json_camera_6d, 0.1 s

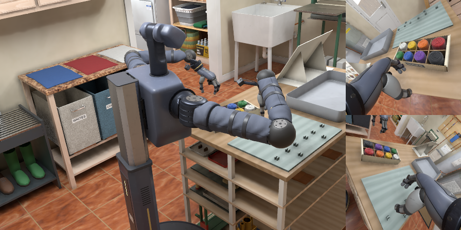R 393 -18 1621, 9 89 46, 28 -46 84, 57, tips 15 10 124, 24 82 126, 6 83 126, -10 41 66, -22 39 60. L 201 -133 2077, 9 89 45, -93 -8 35, 56, tips 15 -11 125, 24 -82 125, 6 -82 125, -10 -40 66, -21 -39 60. Base. Camera 973, -9 -89 -45
{"right": {"position": [0.393, -0.018, 1.621], "rotation": [-0.955, -0.056, 0.293, 0.285, -0.461, 0.840], "gripper": 0.057, "thumb": [0.015, 0.010, 0.124], "index": [0.024, 0.082, 0.126], "middle": [0.006, 0.083, 0.126], "ring": [-0.010, 0.041, 0.066], "little": [-0.022, 0.039, 0.060]}, "left": {"position": [0.201, -0.133, 2.077], "rotation": [-0.345, 0.455, -0.821, -0.935, -0.085, 0.345], "gripper": 0.056, "thumb": [0.015, -0.011, 0.125], "index": [0.024, -0.082, 0.125], "middle": [0.006, -0.082, 0.125], "ring": [-0.010, -0.040, 0.066], "little": [-0.021, -0.039, 0.060]}, "base": [0.000, 0.000, 0.000]}

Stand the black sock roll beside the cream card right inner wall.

{"right": {"position": [0.397, -0.017, 1.614], "rotation": [-0.954, -0.057, 0.295, 0.287, -0.457, 0.842], "gripper": 0.057, "thumb": [0.015, 0.010, 0.124], "index": [0.024, 0.082, 0.126], "middle": [0.006, 0.082, 0.126], "ring": [-0.010, 0.041, 0.065], "little": [-0.021, 0.039, 0.060]}, "left": {"position": [0.201, -0.133, 2.077], "rotation": [-0.345, 0.454, -0.821, -0.935, -0.085, 0.345], "gripper": 0.056, "thumb": [0.015, -0.011, 0.125], "index": [0.024, -0.081, 0.126], "middle": [0.006, -0.082, 0.125], "ring": [-0.010, -0.040, 0.066], "little": [-0.021, -0.039, 0.059]}, "base": [0.000, 0.000, 0.000]}
